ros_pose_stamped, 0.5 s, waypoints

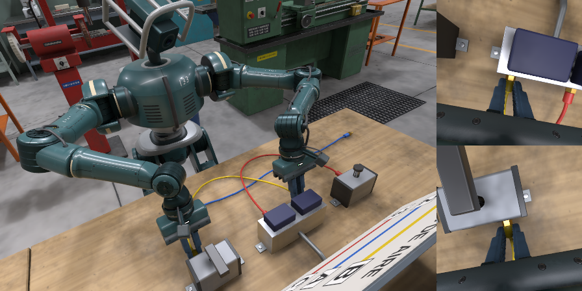R 562 -100 48, 26 2 -97, 9 -100 0, 13. L 534 225 55, 25 2 -97, 9 -100 0, 13. Base. Camera 938 -144 632, -75 28 -59, 41 91 -9
right_pose: {position: {x: 0.5621, y: -0.0999, z: 0.0481}, orientation: {x: -0.990, y: -0.045, z: -0.131, w: 0.006}}
right_gripper: {position: 0.0133}
left_pose: {position: {x: 0.5342, y: 0.2249, z: 0.0554}, orientation: {x: -0.991, y: -0.044, z: -0.128, w: 0.003}}
left_gripper: {position: 0.0132}
base: {forward: 0.0000, left: 0.0000, turn_left: 0.000}

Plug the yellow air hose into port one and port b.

right_pose: {position: {x: 0.5607, y: -0.0994, z: 0.0491}, orientation: {x: -0.990, y: -0.045, z: -0.131, w: 0.006}}
right_gripper: {position: 0.0303}
left_pose: {position: {x: 0.5326, y: 0.2253, z: 0.0554}, orientation: {x: -0.991, y: -0.044, z: -0.128, w: 0.003}}
left_gripper: {position: 0.0302}
base: {forward: -0.0005, left: 0.0000, turn_left: 0.000}
